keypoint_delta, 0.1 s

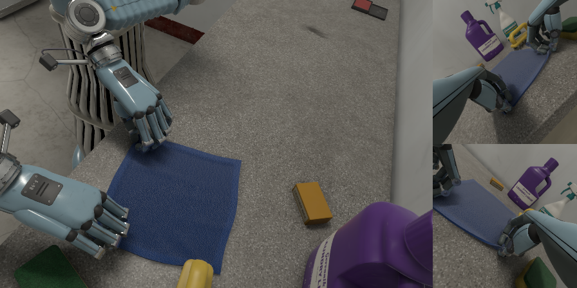R -127 500 199, 0 100 0, 98 0 -19, 7, tips 16 78 126, 25 101 127, 6 101 127, -11 102 123, -28 104 106. L -92 501 393, -5 100 -7, -79 1 61, 7, tips 16 -79 126, 25 -102 127, 6 -103 126, -11 -102 123, -28 -104 106. Camera 518, 12 78 62, 99 -15 0

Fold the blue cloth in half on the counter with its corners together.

R500503501503501501494501503t500502501i500496501m500496501r500495500l500495500 L500503500503500497492500505t500499499i500505500m500504501r500505500l500505500
